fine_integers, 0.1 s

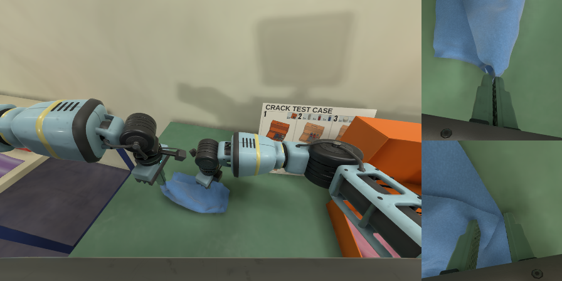R 448 0 21, 12 -4 -99, 84 -53 12, 30. L 391 165 130, 0 1 -100, -97 25 0, 2. Base. Head 0 44. Camera 148 0 550, 72 0 -70, 0 -100 0
44762,32,2061,26653,14723,1220,3025,39078,16468,13037,-19269,24792,114,172,0,0,0,14,7687

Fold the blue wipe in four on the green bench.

44842,29,1674,26651,14727,1222,3025,39083,16470,13022,-19267,24798,119,13,5,1,0,14,7702
